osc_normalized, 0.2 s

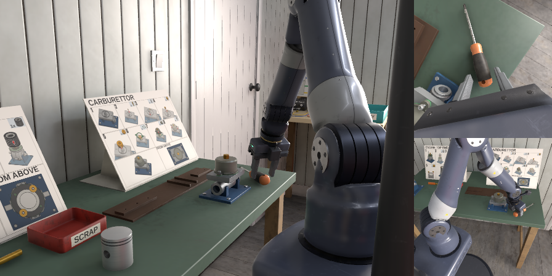R 421 -300 35, 30 -18 -94, -52 -85 0, 52. Base. Camera -160 664 382, 63 -75 -21, -77 -64 0

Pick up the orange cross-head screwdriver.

[-0.004, 0.001, -0.048, 0.000, 0.000, 0.000, 0.06, 0.000, 0.000, 0.000]
